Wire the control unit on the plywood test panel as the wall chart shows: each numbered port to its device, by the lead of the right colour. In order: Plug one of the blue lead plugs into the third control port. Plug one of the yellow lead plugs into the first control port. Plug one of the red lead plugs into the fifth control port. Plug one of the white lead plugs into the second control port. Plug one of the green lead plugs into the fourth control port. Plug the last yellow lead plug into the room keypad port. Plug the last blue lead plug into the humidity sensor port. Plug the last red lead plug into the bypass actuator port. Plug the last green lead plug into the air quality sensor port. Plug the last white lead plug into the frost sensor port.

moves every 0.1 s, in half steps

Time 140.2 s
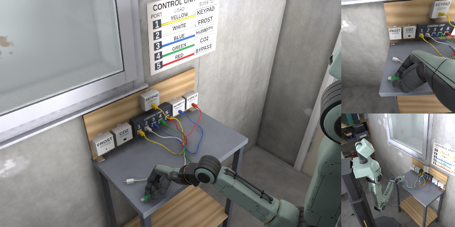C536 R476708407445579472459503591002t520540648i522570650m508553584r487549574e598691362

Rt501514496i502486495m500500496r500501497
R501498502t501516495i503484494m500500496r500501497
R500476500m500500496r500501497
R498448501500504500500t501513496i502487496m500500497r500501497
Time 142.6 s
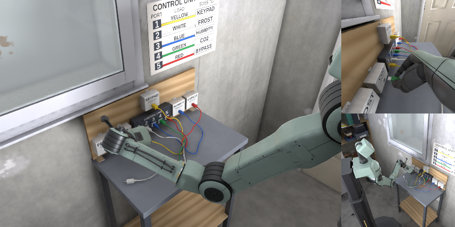C536 R454693462465579551584503555002t520540648i522570650m508554576r486551567e530668386

R495520504
R500508500t502513496i501487496
Rt502508498i501492498
R500500500t502507498i501494498
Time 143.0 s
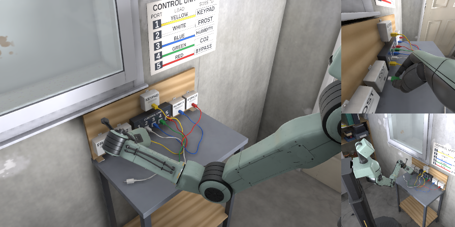C536 R454695463464578551584503555003t520540648i521570651m508554576r486551567e530668386

hold
hold
Ri501492498
hold
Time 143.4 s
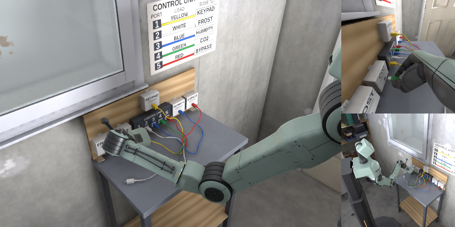C536 R454695463464578550583503555003t521540648i522571651m508554576r486551567e530668386

hold
R497500503498498501500
R494502506497494503500
R493500509497494503500
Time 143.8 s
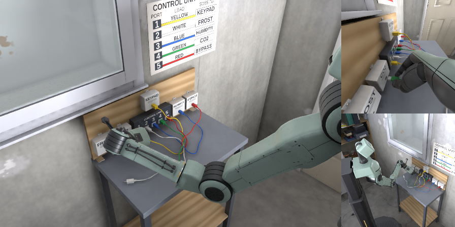C536 R453695464462579548582505557003t521540648i522571651m508554576r486551567e531668387

R494500508
R494498508
R494500506
R494500506t500506498
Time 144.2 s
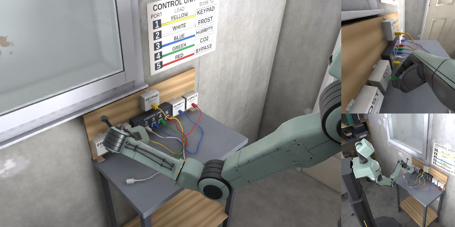C536 R451695465461579548582505558003t521540648i521571651m508554576r486551567e530667388

R496500506
R495500504t500507498i501491497
Rt501509498i501490497
Rt502511497i502488496
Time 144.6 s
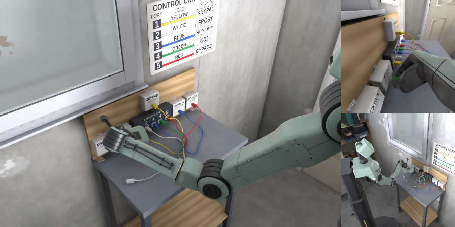C536 R451695466461579548582505558003t519540648i521570650m508554576r486551567e529666388

Rt502512497i502487496
Rt503514496i503484495
R497502503t504525491i505474489m500500501r500500501
R494502506t505534485i507465482
R492500507t505535485i507465482
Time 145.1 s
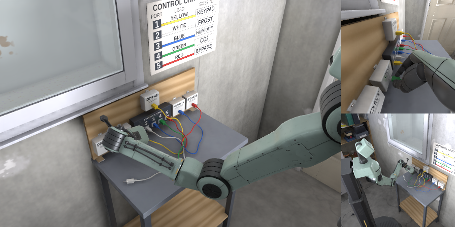C536 R451695466461579548582505558001t519542648i521570650m508554576r486551568e529666388

R490500508t506535485i507464482r500500499
R488502508
R486502509m500500499
R485504512
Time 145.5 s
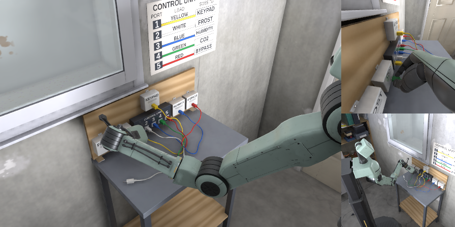C536 R450695467462579548582505557000t518542648i522570650m508554576r486551567e527665389

R482504515
R480504515
hold
hold
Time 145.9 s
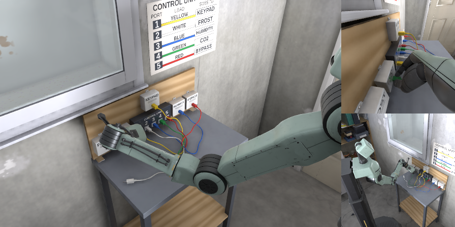C536 R448695468462579548582505557000t515543647i522570650m508554575r486551567e526663390

hold
R494506502
R501504497
R503504497
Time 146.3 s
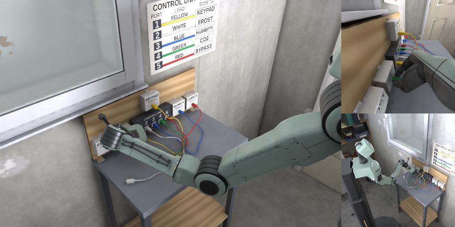C536 R449695468461579548582505557000t517543648i522570650m508554575r486551567e527664390

R503504497t505526490i505472488
Rt501509497i501490497
R499502498t499500500i501500500
Ri501501500
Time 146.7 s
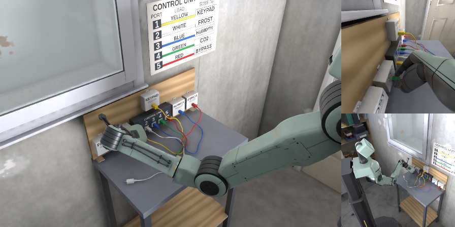C536 R449695468461579548582505558003t517541648i522572651m508554575r486551567e527665389

R500500500t500500499
R500498500t500500499i500500499
R502494499t500498499i499502499
Rt501494500i498507499m500499503r500499504
Rt502493501m500499505r500497507
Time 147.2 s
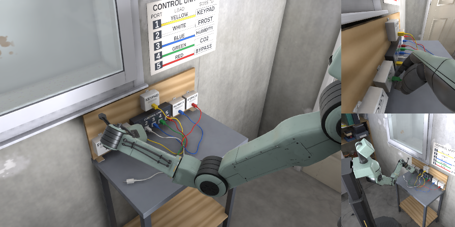C536 R449694467461579548582505558007t517538647i521575650m508553576r486551568e527665389

Rt502496501i499503500m500499509r500497508
Rt502499501m500501506r500499507
R502496499t501501501i500499500m500500509r500500506
R508476493
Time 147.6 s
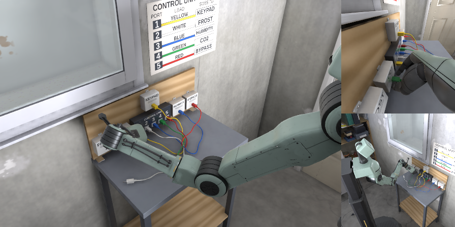C536 R449694467461579548582505558013t519534648i520579650m508553585r487548578e527665389

R515458482500498500500t501506499i501494499m500500503r500500501
R521454469500488500500t500501500i500499500m500500501r500500501
R526460459500478500500t500503500i500499500r501500500
R528466452500470500500t500498501i500502501r500500501
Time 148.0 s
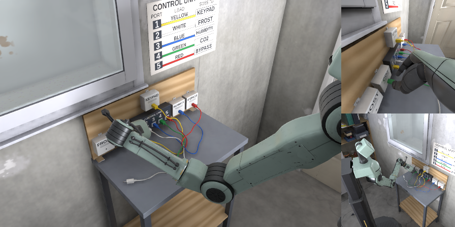C536 R453685461457579544576505565008t519537649i521576650m508552589r487548580e533670386

R530480445500460500500t500499500i500500501
R530492441502454499500
R528500440502450499500i500499500
R526506440502448499500r500500499
